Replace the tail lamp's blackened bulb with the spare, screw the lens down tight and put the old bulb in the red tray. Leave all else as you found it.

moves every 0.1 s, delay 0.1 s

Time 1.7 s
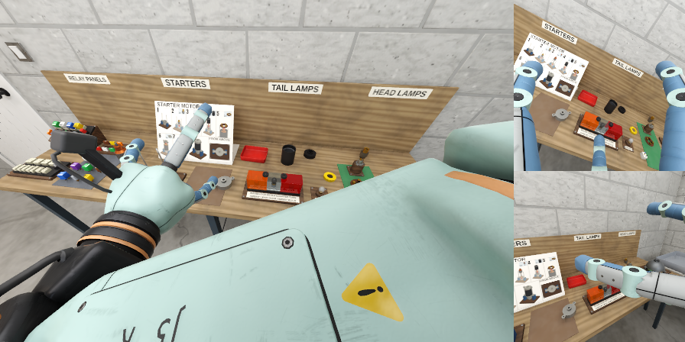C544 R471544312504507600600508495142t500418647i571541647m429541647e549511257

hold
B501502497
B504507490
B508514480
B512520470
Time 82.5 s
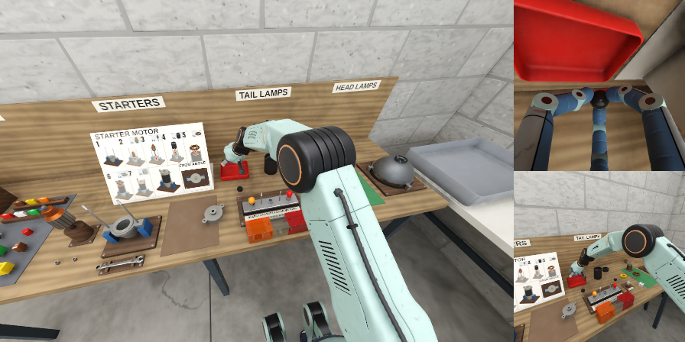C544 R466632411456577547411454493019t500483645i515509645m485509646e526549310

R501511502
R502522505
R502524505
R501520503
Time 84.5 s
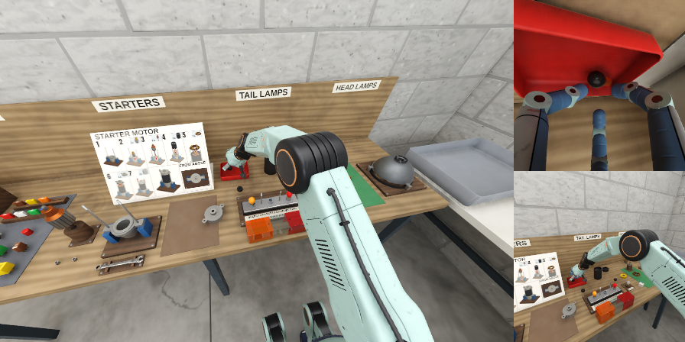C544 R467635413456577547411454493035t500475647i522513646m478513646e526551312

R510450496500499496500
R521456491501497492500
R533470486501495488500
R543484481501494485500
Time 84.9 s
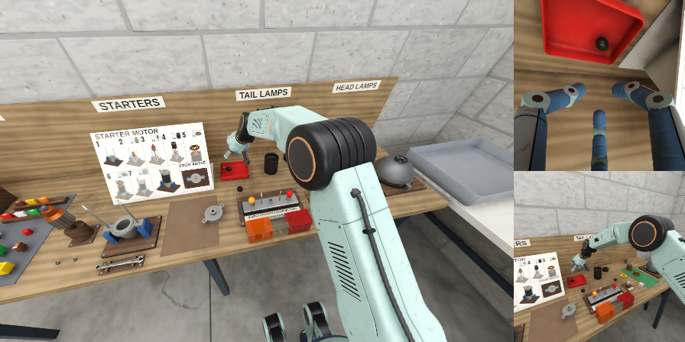C544 R476617409463580547407464489038t500473647i523513647m477514646e530540304

R548492478500493483500
R549497477500492483500
R550499478500492482500
R549500478499492482500
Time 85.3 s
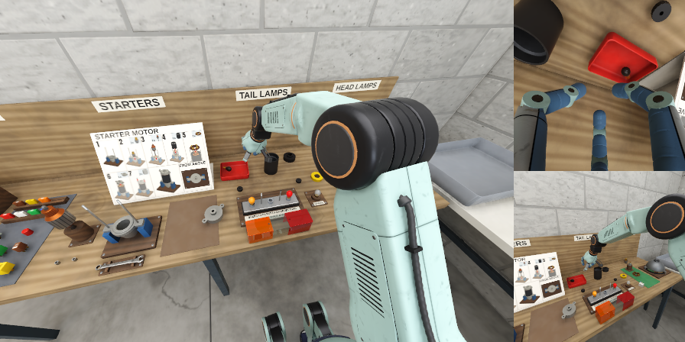C544 R498615400479587545403488478038t500473647i523513647m477514646e537530296

R550500477498492482500
R549500478498492482500
R550500478497491482500
R550500477497491482500
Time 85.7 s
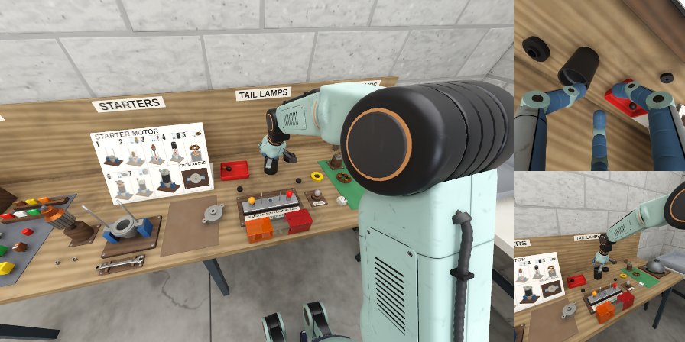C544 R520615390497591541407513466038t500473647i523513647m477514646e542524288

R549500478497492483500
R550500478496492482500
R550500477495491482500
R549501478495492483500
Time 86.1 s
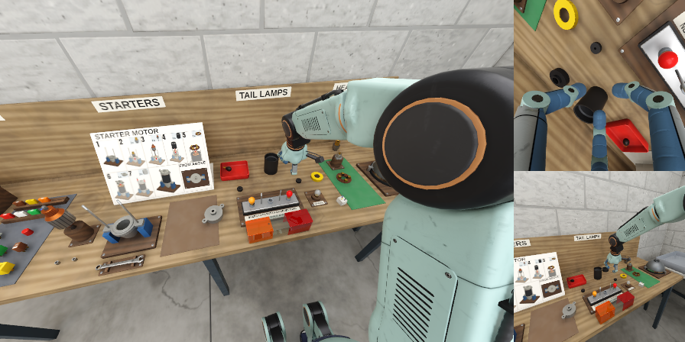C544 R542614380516591538418533453038t500473647i523513647m477514646e546519281

R548503478494492484500
R547508479494492484500
R537521483495494487500
R525532488497496491500
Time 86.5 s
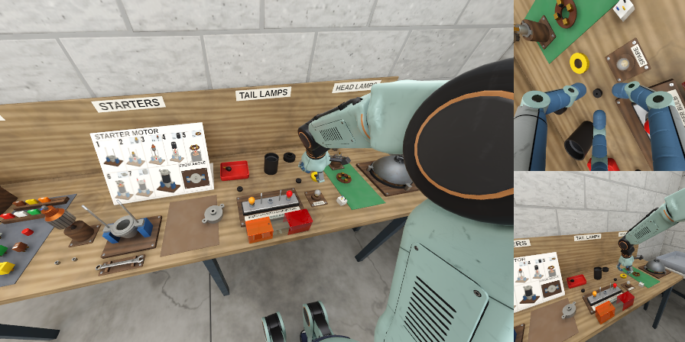C544 R562619372532589533433546442038t500473647i523513647m477514646e548518278

R512533494498498495500
R504526498
R500514500
hold
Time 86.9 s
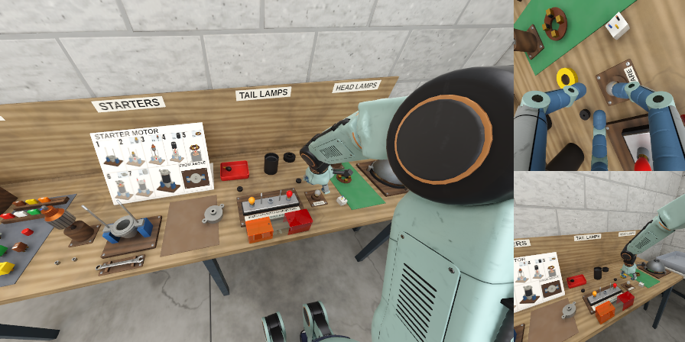C544 R566630370535588533436548440038t500473647i523513647m477514646e548520283

hold
hold
R501508499
R501516498
R501520498
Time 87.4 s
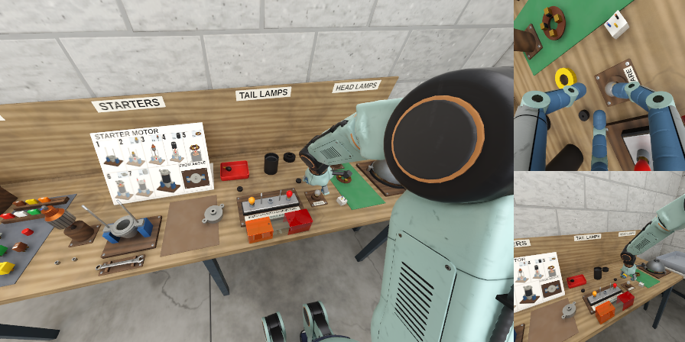C544 R566632370535588533436548440038t500473647i523513647m477514646e548521285

R500521499
R500519500
R500516500
R500509500
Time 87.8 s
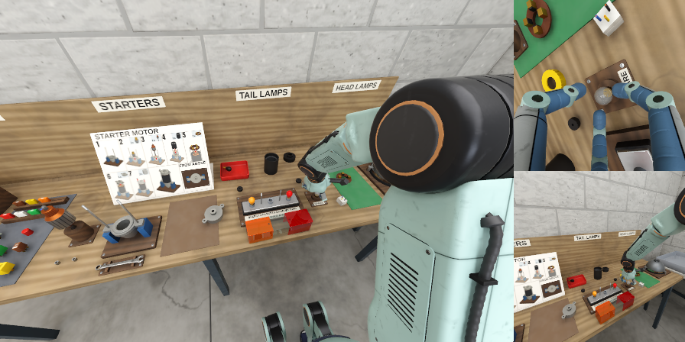C544 R566640370535588533436548440038t500473647i523513647m477514646e547524290

hold
hold
Rt500505500i496498500m503498500
R500500500
Rt500505500i496498500m503498500
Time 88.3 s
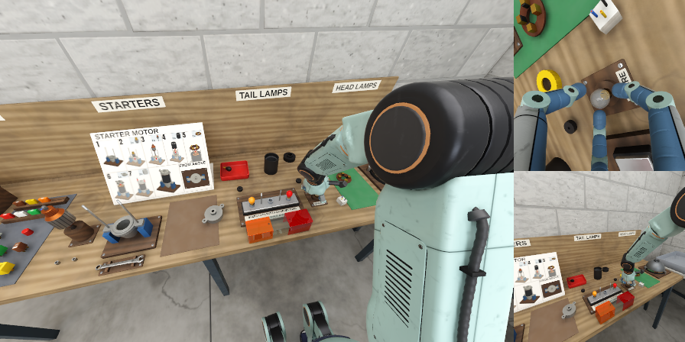C544 R566642370535588533436548440034t500475647i522513647m478513646e547524290

Rt500505500i496497500m504498500
Rt500505500i496497500m504498500
Rm504498500
Rt500503499i497498499m502498499
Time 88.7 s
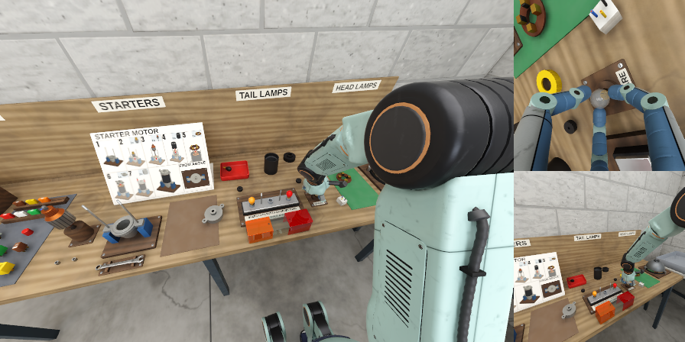C544 R566642370535588533436548440024t500481647i517510647m482511646e547524290

Rt500509496i488494494m511494495
Rt500515492i481489488m518489489
Rt500515492i481489488m519489489
hold
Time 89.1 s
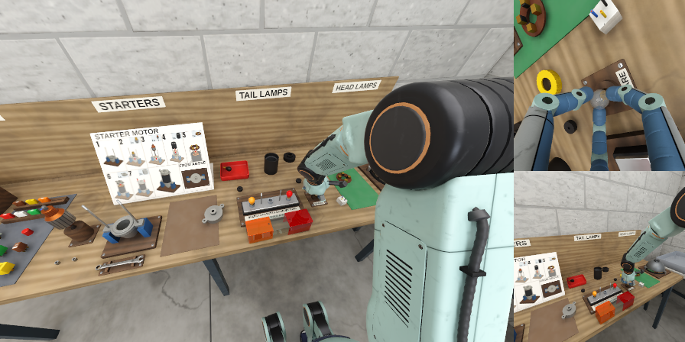C544 R566642370535588533436548440020t500483646i515509646m483509646e547524290

Rt500516492i480488488m521488487
Rt500516491i480488487m522488486
R500499500i479488487
R500492500
R500483500
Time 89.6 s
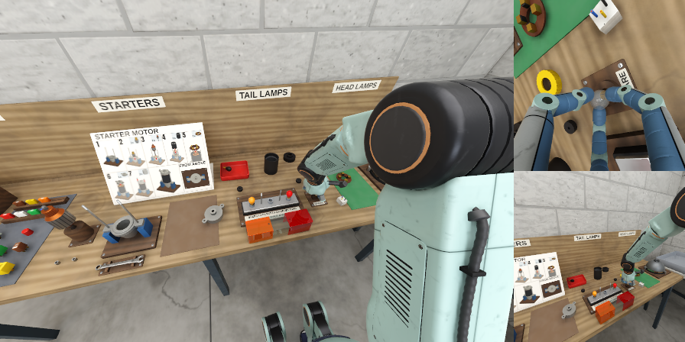C544 R566641370535588533436548440019t500484645i515509645m484509645e547524289

R500473500
R500464500
R496455499
R490453498
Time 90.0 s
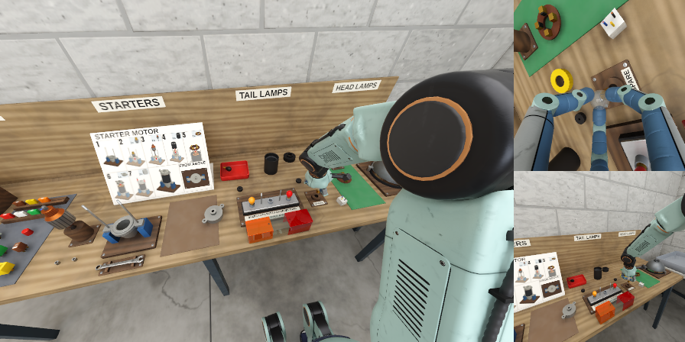C544 R566628370535588533436548440019t500484645i515509645m484509645e548519280

R475462495
R461476492
R450488491
R447496490
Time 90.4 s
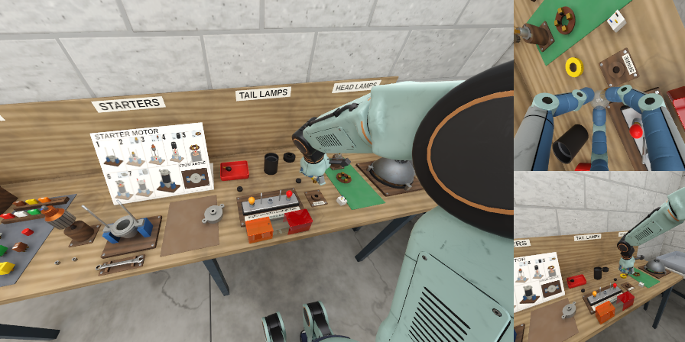C544 R553614367535588533436548440019t500484645i515509645m484509645e546516273

R446500488
R446501488
R447500489
R449501490500500500500
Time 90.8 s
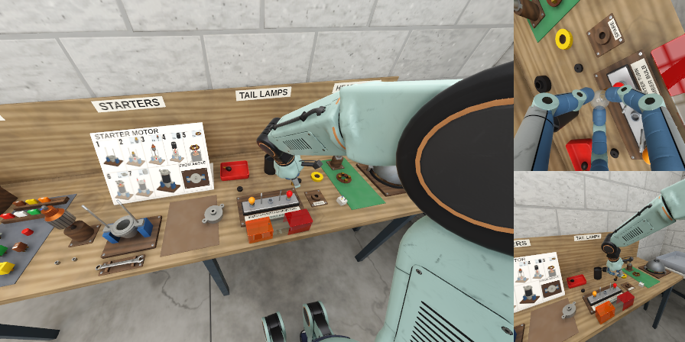C544 R529613362535588533436548440019t500484645i515509645m484509645e541517274

R462509492
R475519494
R488528497
R497533499t500516492i480487487m523488486
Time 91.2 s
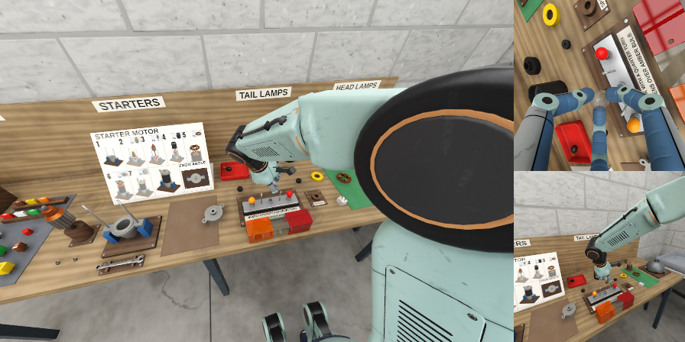C544 R515619358536588533436548441019t500484645i515509645m484509645e535520279

R501530500
R501524500
R500514500
R500504500
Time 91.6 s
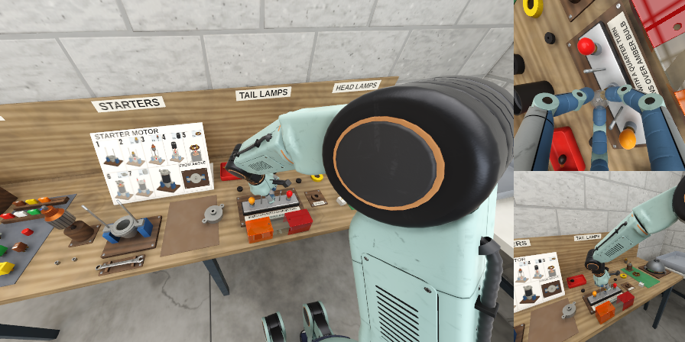C544 R514631358535588532436548440019t500484645i515508645m484510645e532523283

hold
hold
R500503500
R500506500
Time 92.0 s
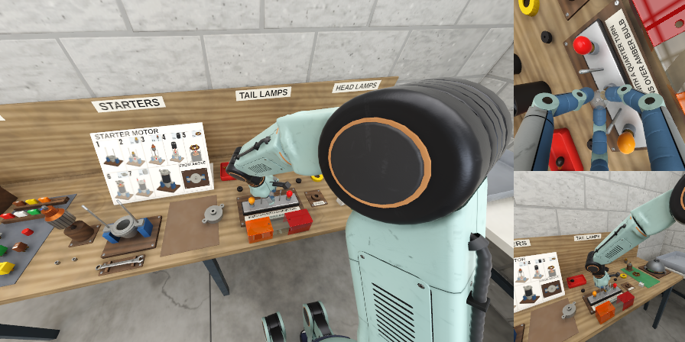C544 R514631358535588533436548440019t500484645i515508645m484509645e532523283

R500507500
R500507500
R501507500
R501507500
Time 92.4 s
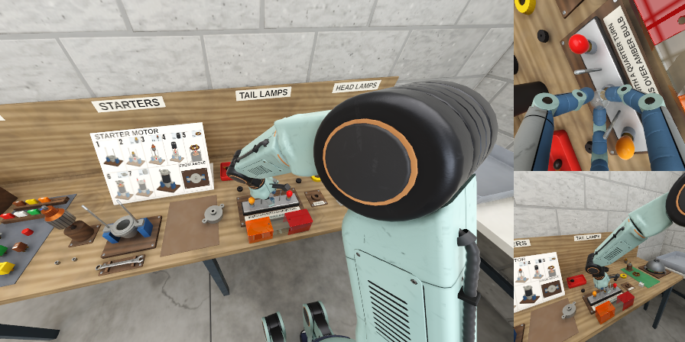C544 R514634358535588533436548440019t500484645i515508645m484509645e531524284

R500504500
hold
hold
R499502501500503500500t500519490i477487486m524488485
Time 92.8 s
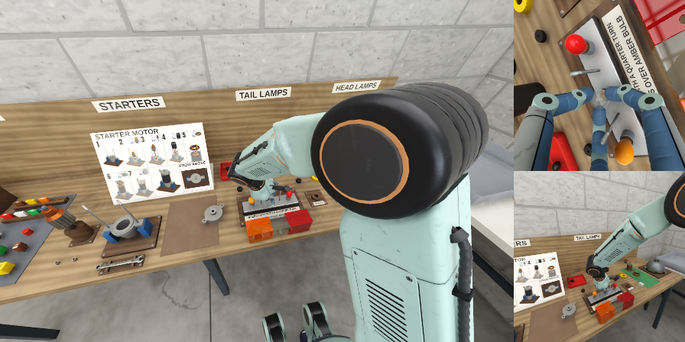C544 R515635358535588533436548441019t500483646i515508645m484509645e531524285

R499502501500507500500i477487485m524487484
R499503501499512500500
R499503501499516500500
R499503502500517500500
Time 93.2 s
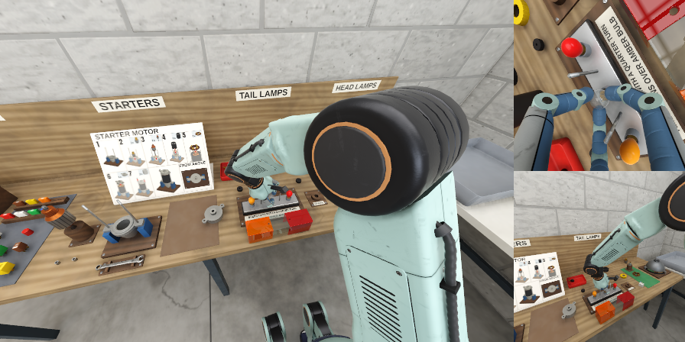C544 R514635358540588526426548452018t500483646i515507645m485509645e529527287

R499503502500517500500
R499502502500518500500
R499503502500518500500t500520489i475488484
R499503501500517500500
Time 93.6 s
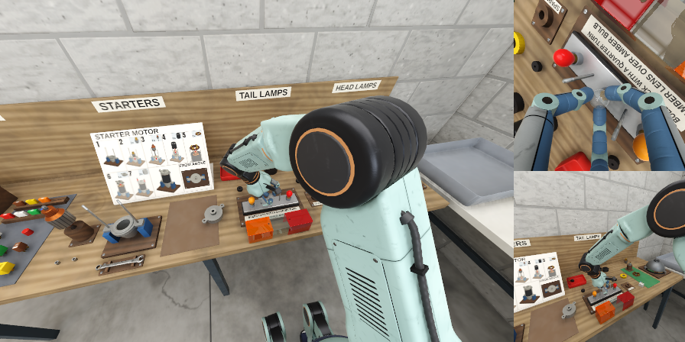C544 R514635359545588515417548473018t500483646i516507645m485509645e526530292

R499503501499517500500
R500503502499518500500
R500503502500517500500
R500503502500517500500
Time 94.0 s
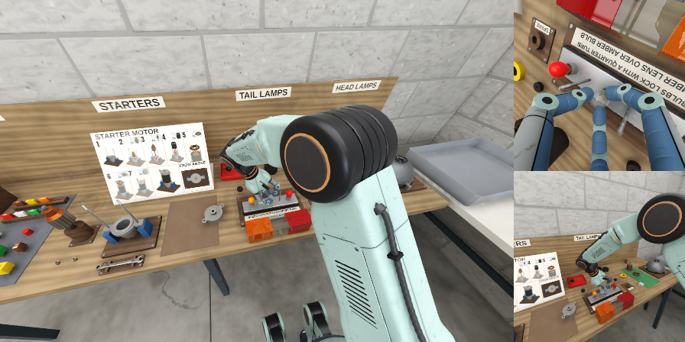C544 R514635359548588503412548495018t500483646i516507645m485509645e525534296

R500503502500517500500
R500503502500518500500
R500503502500517500500
R500503501500514500500
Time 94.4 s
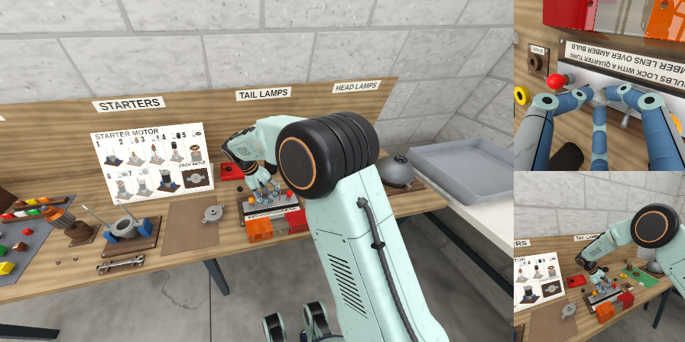C544 R514635359547588491414548517018t500483646i516507645m485509645e524539300

R500503501499510500500t500515492i480491489m518489489
R500502501499506500500t500505498i493497497m507496497
R500502500500502500500t500499500i501500500m499501500
Rt500497500i503502500m498502500
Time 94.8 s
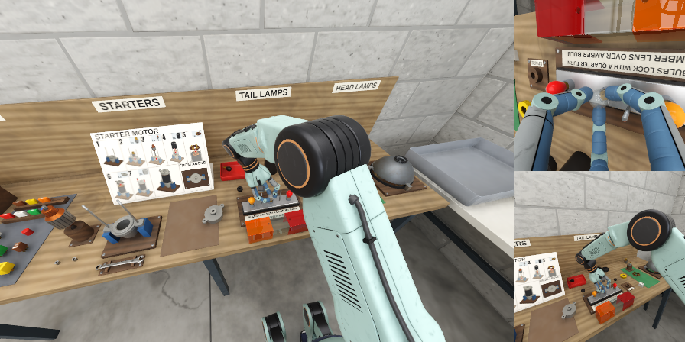C544 R514635359546588486416548525020t500482646i516507646m484509645e524540302

R500502500t500496500i503502500m497502500
hold
Rm498501500
Rt500498500i501502500
R500500500500499500500t500498500i502502500m498501501
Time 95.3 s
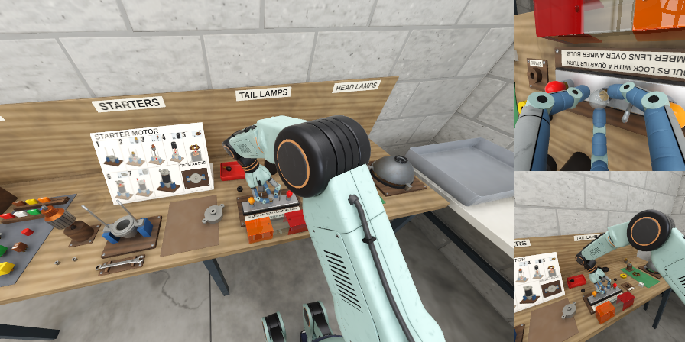C544 R514636359546588486416548525028t500478646i520509646m481511645e524540302

R500499500500495500500
R500498499500491500500t500499500i501502500m498501501
R499499498500485500500i501502501
R500499499500480500500
